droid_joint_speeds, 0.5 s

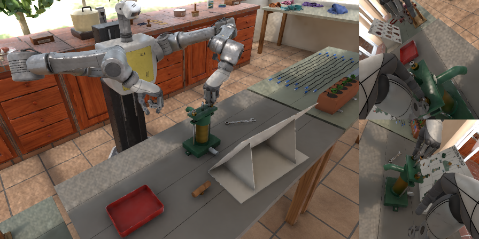R joints 101 82 -79 114 118 -56 -7, 595 -226 264, -1 0 -100, 51 86 0, 12, tips 15 31 135, 17 71 136, 7 47 80, -11 43 71. L joints 100 51 -78 91 125 -59 -29, 659 37 222, 0 1 -100, -7 100 1, 0, tips 17 -38 134, 17 -63 136, 7 -47 76, -11 -44 67. Torso joints 595. Base. Camera 1269 -652 765, -63 53 -57, 65 76 -3

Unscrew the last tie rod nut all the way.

[0.00, -0.01, 0.00, -0.01, 0.00, 0.00, 0.00, 0.89, 0.000, 0.000, 0.000, 0.000, 0.000, 0.000, 0.000, 0.000, 0.000, 0.000, 0.000, 0.000, 0.61, 0.05, -0.95, 0.63, -1.33, 0.55, 2.77, 1.00, 0.000, -0.006, -0.001, 0.000, 0.007, -0.003, 0.000, 0.000, -0.007, 0.000, -0.003, -0.009, 0.000, 0.000, 0.000, 0.000]
